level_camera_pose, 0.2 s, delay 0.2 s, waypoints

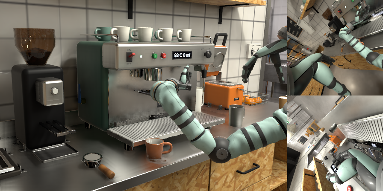R 182 135 1181, 43 -73 53, 23 65 72, 31, tips 12 18 104, 18 62 106, 3 61 106. L 338 115 820, 0 100 0, 99 0 -12, 81, tips 13 10 103, 18 -89 104, 3 -89 105. Camera 1371, 0 20 98, 100 -2 0
R545534545543427553523565572031t500500500i500500500m500500500 L584529455500600500599500488081t500500500i500500500m500500500

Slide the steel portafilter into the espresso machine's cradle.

R525530536496405531541526587031i500499500m500501500
